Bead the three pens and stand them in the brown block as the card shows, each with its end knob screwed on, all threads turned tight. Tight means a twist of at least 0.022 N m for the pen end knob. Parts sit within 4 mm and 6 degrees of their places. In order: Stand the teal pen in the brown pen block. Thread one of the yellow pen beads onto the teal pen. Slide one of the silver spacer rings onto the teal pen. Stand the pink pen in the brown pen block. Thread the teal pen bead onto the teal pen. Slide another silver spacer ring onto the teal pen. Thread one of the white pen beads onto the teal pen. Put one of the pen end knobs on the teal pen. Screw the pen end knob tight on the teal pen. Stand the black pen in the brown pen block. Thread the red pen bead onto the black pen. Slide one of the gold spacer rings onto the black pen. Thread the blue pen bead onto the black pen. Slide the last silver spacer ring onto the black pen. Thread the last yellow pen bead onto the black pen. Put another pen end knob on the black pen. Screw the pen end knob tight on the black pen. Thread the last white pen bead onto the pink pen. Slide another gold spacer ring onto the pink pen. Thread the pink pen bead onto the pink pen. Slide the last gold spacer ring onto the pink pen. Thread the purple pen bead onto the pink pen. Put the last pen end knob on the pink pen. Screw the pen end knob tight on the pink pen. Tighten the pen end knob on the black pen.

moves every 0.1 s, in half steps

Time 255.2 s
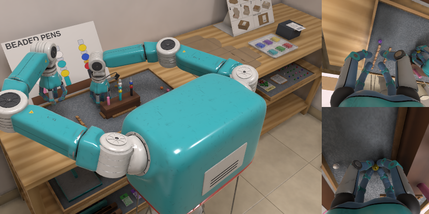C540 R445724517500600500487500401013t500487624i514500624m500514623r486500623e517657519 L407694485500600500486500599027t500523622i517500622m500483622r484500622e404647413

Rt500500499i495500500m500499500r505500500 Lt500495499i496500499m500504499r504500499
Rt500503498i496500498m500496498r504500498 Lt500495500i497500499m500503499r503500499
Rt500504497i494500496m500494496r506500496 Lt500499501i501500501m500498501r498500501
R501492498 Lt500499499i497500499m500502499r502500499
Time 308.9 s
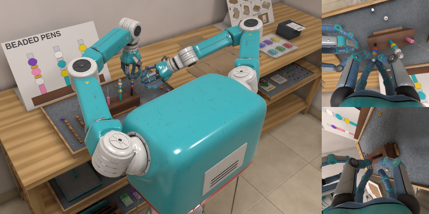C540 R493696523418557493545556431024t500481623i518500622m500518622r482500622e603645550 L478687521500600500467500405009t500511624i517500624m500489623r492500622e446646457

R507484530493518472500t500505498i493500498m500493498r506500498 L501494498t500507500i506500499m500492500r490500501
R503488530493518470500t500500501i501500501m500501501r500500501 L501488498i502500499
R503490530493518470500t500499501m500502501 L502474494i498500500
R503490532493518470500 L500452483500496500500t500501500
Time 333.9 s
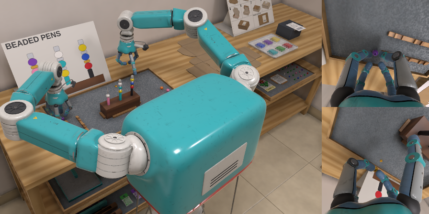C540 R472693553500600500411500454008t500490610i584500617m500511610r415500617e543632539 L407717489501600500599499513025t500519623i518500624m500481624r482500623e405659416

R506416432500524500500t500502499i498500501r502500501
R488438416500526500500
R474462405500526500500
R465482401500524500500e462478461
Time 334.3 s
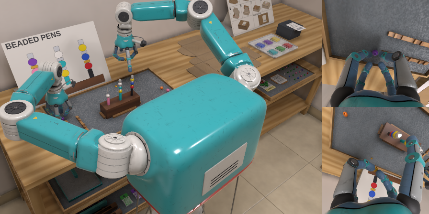C540 R470680535500600500404500471008t500490611i583500618m500511610r416500618e543622533 L407717489501600500599500513025t500519623i518500624m500481624r482500623e405659416

R458496400500524500500e454486455
R454508402499526502500e449496454
R451516408499526502500e446504452
R456516422500522500500e451506453
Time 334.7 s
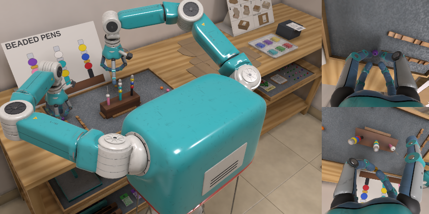C540 R460681514500600500401500490008t500490611i583500618m500511611r416500618e532620523 L407717489501600500599500513025t500519623i518500624m500481624r482500623e405659416

R465514436500516500500
R477508458499512502500
R486504475499508502500
R494500488
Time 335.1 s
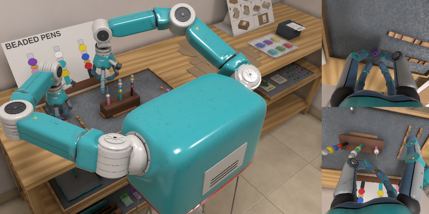C540 R454684504500600500400500500008t500490611i583500618m500511611r416500618e525622517 L407717489501600500599500513025t500519623i518500624m500481624r482500623e405659416

hold
hold
R503498500
hold
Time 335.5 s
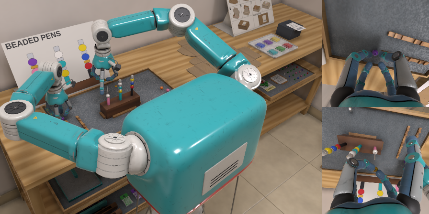C540 R454684504500600500400500500008t500490611i583500618m500511611r416500618e525622517 L407717489501600500599499513025t500519623i518500624m500481624r482500623e405659416

hold
hold
R502500497
R506504495
R508506493
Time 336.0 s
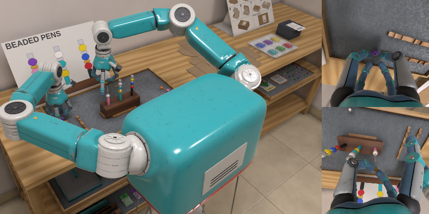C540 R454685503500600500400500500008t500490611i583500618m500511611r416500618e526622517 L407717489501600500599499513025t500519623i518500624m500481624r482500623e405659416

R506506495
R506506495501500498500
R508506496
R508504493
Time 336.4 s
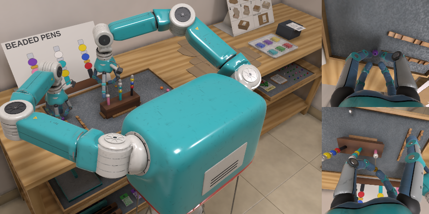C540 R456687502500600500400500500008t500490611i583500618m500511611r416500618e526622517 L407717489501600500599499513025t500519623i518500624m500481624r482500623e405659416

R506504495
R504506495
R501508498
R501508498
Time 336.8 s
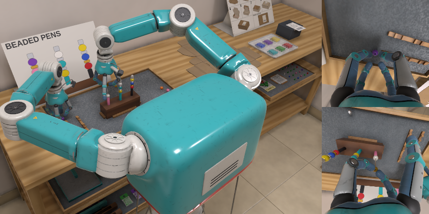C540 R456689502500600500400500500008t500490611i583500618m500511611r416500618e526622518 L407717489501600500599499513025t500519623i518500624m500481624r482500623e405659416

R503508500
R503508500
R501508498
R501508498
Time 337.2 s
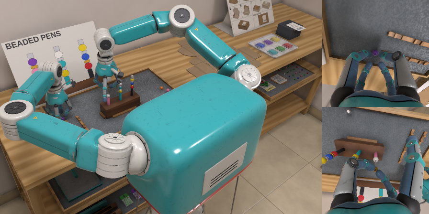C540 R456692502500600500400500500008t500490611i583500618m500511611r416500618e526624519 L407717489501600500599500513025t500519623i518500624m500481624r482500623e405659416

R501508498
R501508498e498500496
R501508498
R501506498
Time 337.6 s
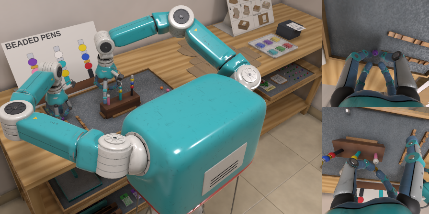C540 R456694502500600500400500500008t500490611i583500618m500511611r416500618e525624518 L407717489501600500599499513025t500519623i518500624m500481624r482500623e405659416

R501508498
R501508498
R501508498
R501508498
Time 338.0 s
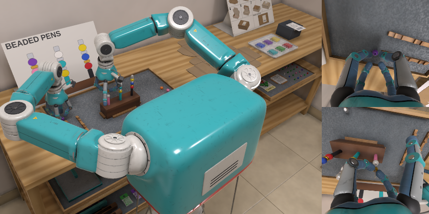C540 R456696502500600500400500500008t500490611i583500618m500511611r416500618e525625519 L407717489501600500599500513025t500519623i518500624m500481624r482500623e405659416

R501508498
R501508498
R501508498
R501508498
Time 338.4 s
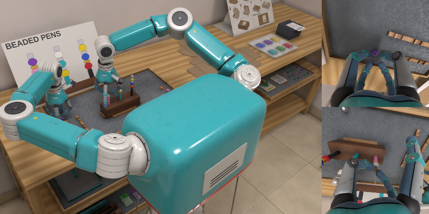C540 R456699502500600500400500500008t500490611i583500618m500511611r416500618e524626519 L407717489501600500599500513025t500519623i518500624m500481624r482500623e405659416

R501508498
hold
hold
hold
Rt500501500m500498499
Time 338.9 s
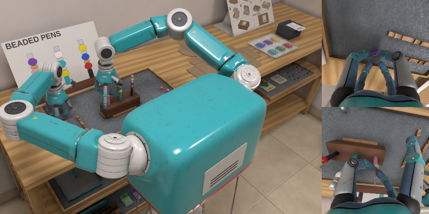C540 R456700502500600500400500500008t500490611i583500618m500511611r416500618e524627519 L407717489501600500599500513025t500519623i518500624m500481624r482500623e405659416

R500494500t500501500m500499500
Rt500498500m500502500
R501492498t500497500m500503500
R501488498t500495500m500505500
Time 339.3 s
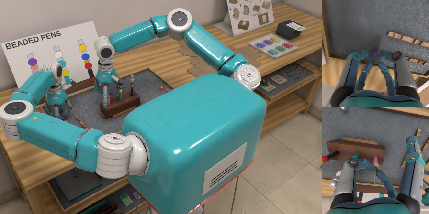C540 R456699502500600500400500500010t500488611i583500618m500512611r416500618e524627519 L407717489501600500599499513025t500519623i518500624m500481624r482500623e405659416

R501482498t500493500i507500496m500507500r494500496
R501456498i509500494r491500494
R504428501i510500493r490500493e513466492
R523428512i508500494r492500494e529458504
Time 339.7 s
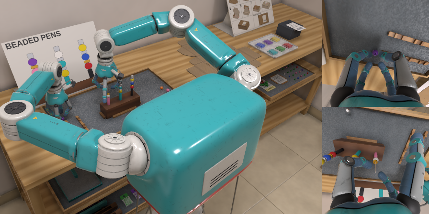C540 R456693502500600500400500500022t500482611i589500614m500517610r411500614e526623518 L407717489501600500599499513025t500519623i518500624m500481624r482500623e405659416

R544444528r495500496
R565468547i503500497
R579486557
R585498559500504500500i501500499r499500499e581480551
